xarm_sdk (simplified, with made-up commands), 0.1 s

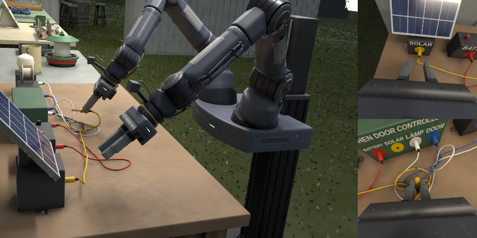R 609 -63 73, 56 -14 -82, -23 -97 1, 13. L 648 420 119, 77 0 -64, 0 -100 0, 31. Base. Camera 858 1315 502, -38 -87 -30, -92 37 9
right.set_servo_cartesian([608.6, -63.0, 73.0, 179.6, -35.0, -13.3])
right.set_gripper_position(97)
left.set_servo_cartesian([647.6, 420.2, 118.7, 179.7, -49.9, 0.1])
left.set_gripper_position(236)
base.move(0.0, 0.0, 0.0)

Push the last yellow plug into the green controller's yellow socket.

right.set_servo_cartesian([624.4, -47.5, 70.8, 180.2, -35.0, -4.9])
right.set_gripper_position(0)
left.set_servo_cartesian([647.6, 420.1, 118.7, 179.8, -49.9, 0.1])
base.move(0.2, 0.0, 0.0)
